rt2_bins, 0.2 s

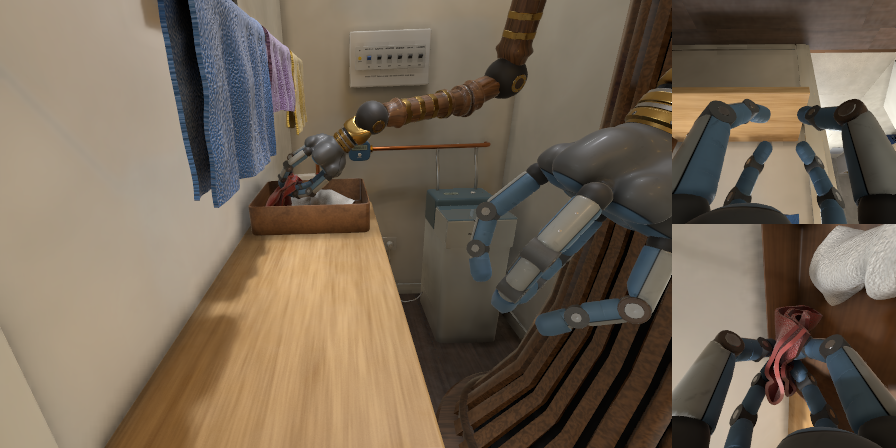R 686 -253 969, 80 0 -60, -43 70 -57, 20, tips 0 -22 176, 17 1 174, 2 18 175, -18 -1 175. L 358 330 1003, 53 0 -85, -60 70 -37, 55, tips 0 38 179, 38 0 179, 0 -38 179, -38 0 179. Base. Camera 534 632 1202, 3 -93 -36, -100 -2 -3

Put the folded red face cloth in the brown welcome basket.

0 131 128 116 129 132 127 248 128 128 128 128 128 128 128 128 128 128 128 128 128 128 128 128 128 128 182 128 128 128 128 128 128 128 128 128 128 128 128 128 128 128
